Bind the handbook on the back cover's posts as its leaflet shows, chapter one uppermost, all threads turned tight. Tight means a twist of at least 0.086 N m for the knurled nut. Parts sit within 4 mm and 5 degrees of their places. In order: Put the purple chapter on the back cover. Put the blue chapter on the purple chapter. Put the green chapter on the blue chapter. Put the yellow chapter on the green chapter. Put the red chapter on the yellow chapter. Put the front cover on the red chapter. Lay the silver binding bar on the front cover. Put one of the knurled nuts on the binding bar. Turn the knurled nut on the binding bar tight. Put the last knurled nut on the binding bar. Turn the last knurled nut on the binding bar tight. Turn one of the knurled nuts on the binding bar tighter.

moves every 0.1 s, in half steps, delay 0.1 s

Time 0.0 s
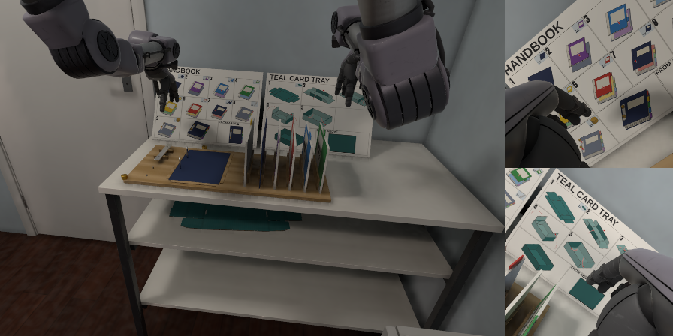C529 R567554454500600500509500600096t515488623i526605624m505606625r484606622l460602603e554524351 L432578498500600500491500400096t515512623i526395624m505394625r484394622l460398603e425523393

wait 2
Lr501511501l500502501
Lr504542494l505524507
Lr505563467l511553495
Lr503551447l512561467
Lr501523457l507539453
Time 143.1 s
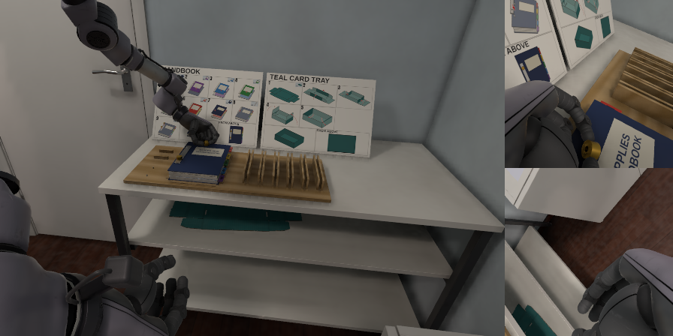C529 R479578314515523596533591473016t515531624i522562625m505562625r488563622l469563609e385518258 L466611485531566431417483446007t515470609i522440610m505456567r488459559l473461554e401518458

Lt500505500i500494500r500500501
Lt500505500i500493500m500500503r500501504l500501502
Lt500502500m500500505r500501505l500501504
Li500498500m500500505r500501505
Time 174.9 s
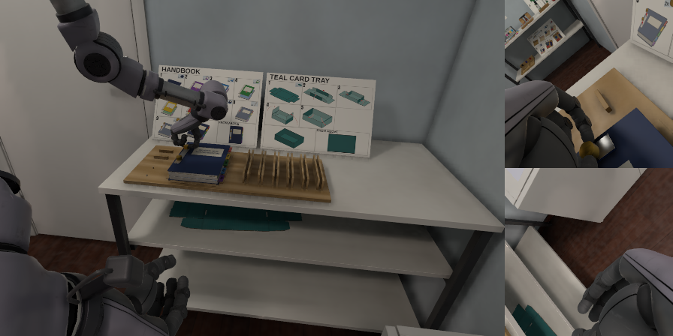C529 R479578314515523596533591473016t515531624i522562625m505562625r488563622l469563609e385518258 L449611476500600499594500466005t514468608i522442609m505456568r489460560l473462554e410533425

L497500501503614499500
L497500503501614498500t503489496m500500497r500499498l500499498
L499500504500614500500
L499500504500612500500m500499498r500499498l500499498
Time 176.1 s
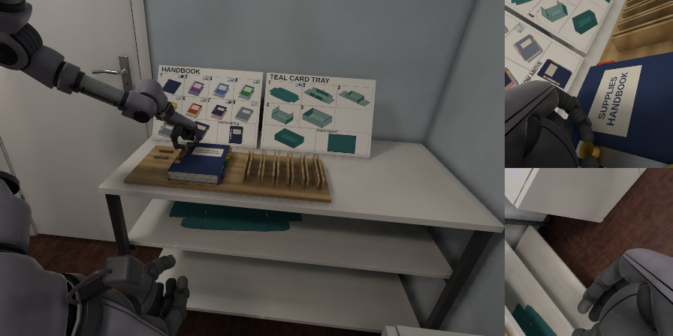C529 R479578314515523596533591473016t515531624i522562625m505562625r488563622l469563609e385518258 L450611477500600500413500450005t515469608i522442609m505455563r488458556l472461551e364525432

L501500503500582500500
L500500500498580499500
L500500500497582501500
L502500501497586501500
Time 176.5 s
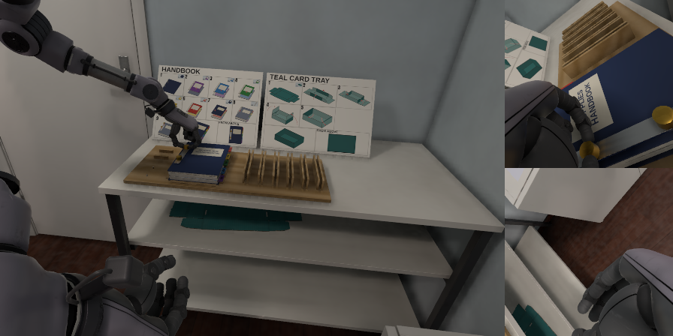C529 R479578314515523596533591473016t515531624i522562625m505562625r488563622l469563609e385518258 L450611477500600501400499505005t515469608i522442609m505455563r488458556l472461551e366519446

L503500499498592499500
L501498498498598499500
L501498498497600501500
L501500498497606501500
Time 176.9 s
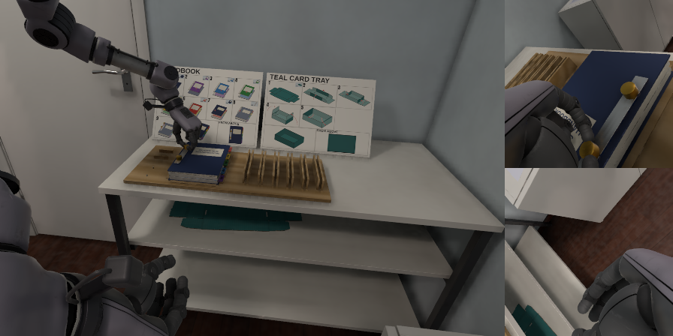C529 R479578314515523596533591473016t515531624i522562625m505562625r488563622l469563609e385518258 L450611476500600501420499559005t515468608i522441609m505455563r488458556l472461551e374518454

L501500498497608501500
L501500498499608502500
L499500497499610502500
L499498497499614502500
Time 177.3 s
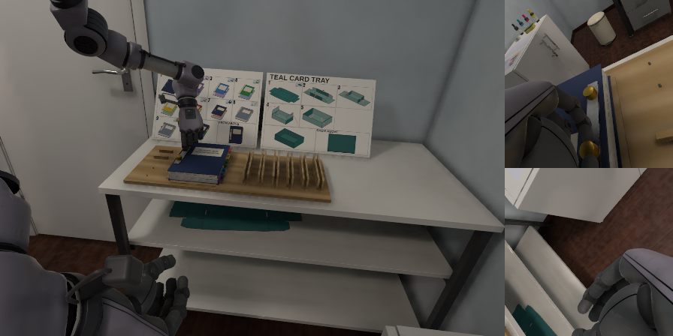C529 R479578314515523596533591473016t515531624i522562625m505562625r488563622l469563609e385518258 L450611476501600501493500600005t515468608i522441609m505455563r488458556l472461551e402522453

L499498497499614502500
L499500497501614503500
L499498497501608503500
L499498497501568503500
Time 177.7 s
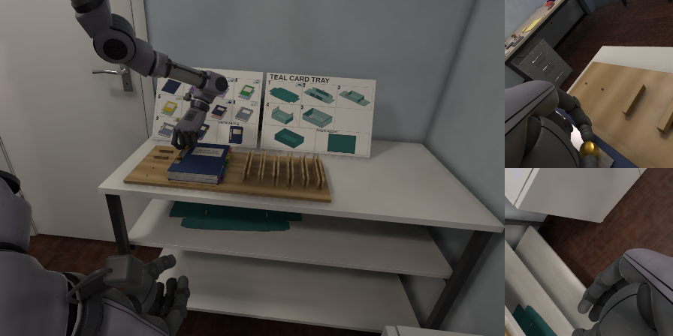C529 R479578314515523596533591473016t515531624i522562625m505562625r488563622l469563609e385518258 L450611476501600500567499575005t515468608i522441609m505455563r488458556l472461551e418524444

hold
L500498500501506503500
hold
L501498498500500500500
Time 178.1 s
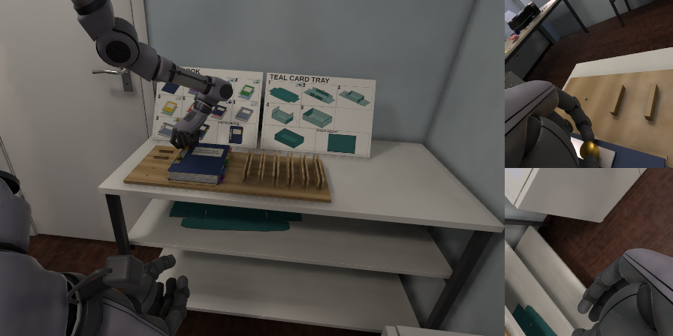C529 R479578314515523596533591473016t515531624i522562625m505562625r488563622l469563609e385518258 L449611476500600500575500566005t516468608i522441609m505455563r488458556l472461551e420525442

hold
hold
L500498500500498500500t501491496i499508496m500500499r500499500l500499500
L500498500500492500500t501497499i500503499m500500499
L501496498500478500500t500501500i500499500m500500501r500501500l500501500
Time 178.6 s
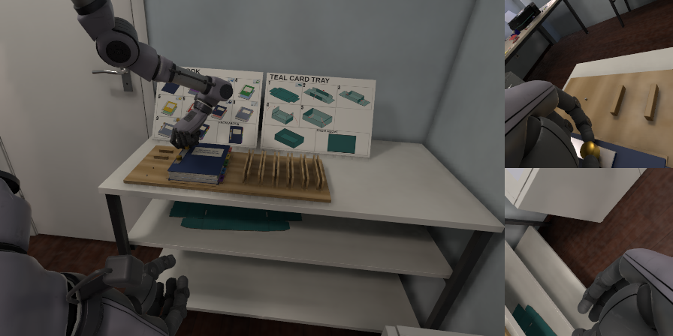C529 R479578314515523596533591473016t515531624i522562625m505562625r488563622l469563609e385518258 L449611476500600500574500567005t515469608i522442610m505455563r488458556l472460551e420525442

L501496498500458500500m500500501r500501500l500501500
L502498501500428500500t500501500i500499500
L501500503500404500500i500499500
L501500504500390500500t500503500i500497500
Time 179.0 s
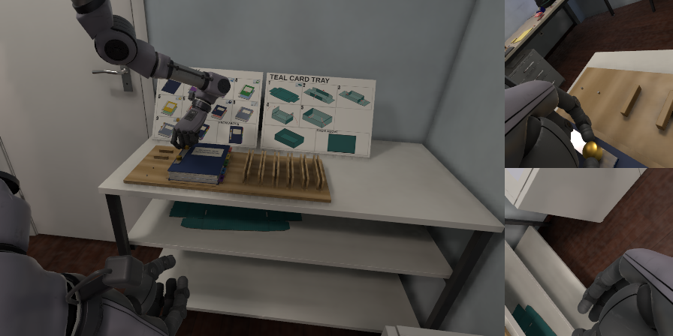C529 R479578314515523596533591473016t515531624i522562625m505562625r488563622l469563609e385518258 L450610475500600500553500585008t515471609i522440610m505455564r488458556l472461551e417524446

L501500504499390497500t500504499i500495499
L501500503499388497500i500496500
L499500502499388497500t500500499i500497500m500501505r500501505l500501504
L499500502499386497500t500499500m500502507r500501507l500501506
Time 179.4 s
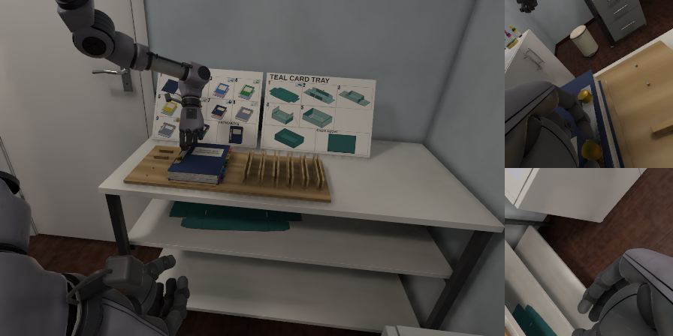C529 R479578314515523596533591473016t515531624i522562625m505562625r488563622l469563609e386518258 L450610476499600501468499595014t515474608i522436609m505455564r488458556l472461551e392521455

L499498504499390497500m500501507r500501508l500501506
L499498504501388498500m500500505l500501504
L497500501501392498500m500500504r500500503l500501503
L498502499501402496500l500500502
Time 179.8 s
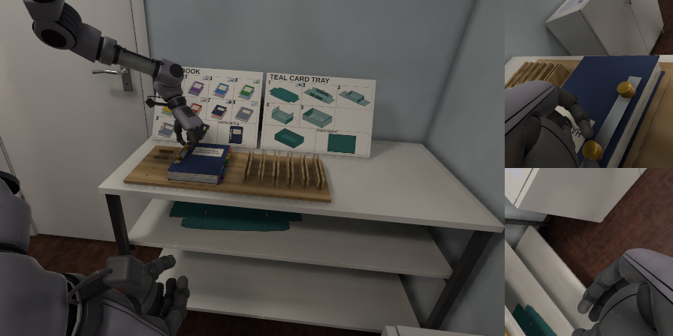C529 R479578314515523596533591474016t515531624i522562625m505562625r488563622l469563609e386518258 L450610477498600500415498553013t515473608i523435609m505457572r489460564l473462557e376518455

L500500500501410496500r500500501
L500498500503416497500
L500500500503418497500
L499500497503420497500
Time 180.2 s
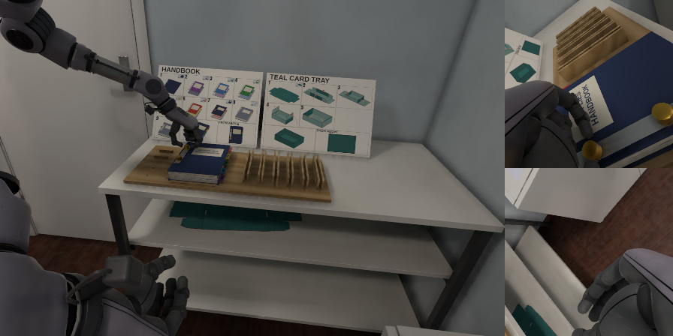C529 R479578314515523596533591473016t515531624i522562625m505562625r488563622l469563609e385518258 L450610477499600499400498490012t515473608i523435609m505457574r489460566l473462559e365520444

L500500500503418499500
L498500499502414501500
L498502499502408501500
L501500498504400499500
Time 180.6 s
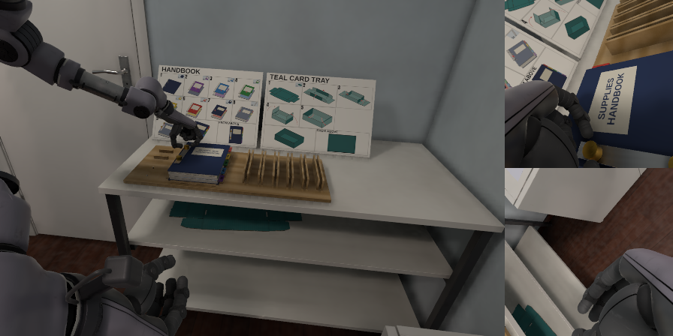C529 R479578314515523596533591473016t515531624i522562625m505562625r488563622l469563609e385518258 L449610477499600498422499437012t515473608i523435609m505457574r489460566l473462559e365526430

L501500498504394501500
L501500498504390501500
L498500499502388501500
L499498497502388501500
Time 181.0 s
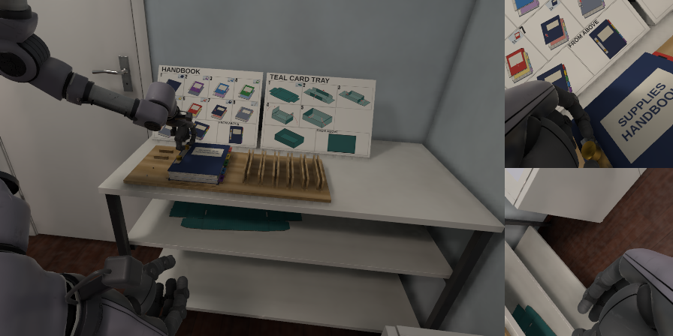C529 R479578314515523596533591473016t515531624i522562625m505562625r488563622l469563609e385518258 L449610477500600499485499401012t515473608i523435609m505457574r489460566l473462559e375533420

L501498498501388503500
L501498496501390504500
L501498496499390504500
L501500496499388502500
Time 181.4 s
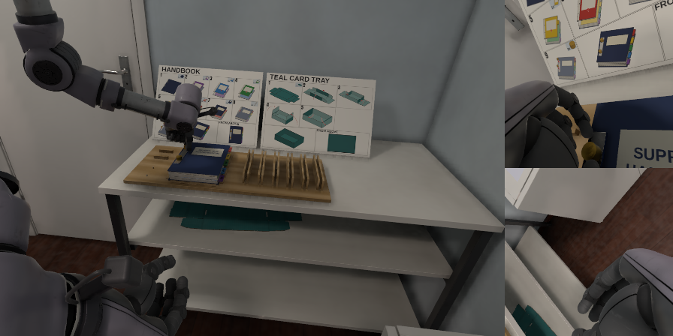C529 R479578314515523596533591473016t515531624i522562625m505562625r488563622l469563609e385518258 L449610476501600500560499420012t515473608i523435609m505457574r489460566l473462559e395535419

L503500499499388502500
L503500499499388504500
L503500499499394504500
L503500499499432504500
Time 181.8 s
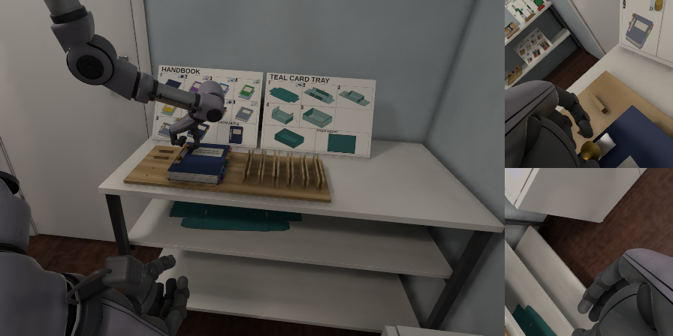C529 R479578314515523596533591473016t515531624i522562625m505562625r488563622l469563609e385518258 L449611476501600501599499486012t515473608i523435609m505457574r489460566l473462559e412532428

hold
L499500497
hold
Lt500498500i500502500
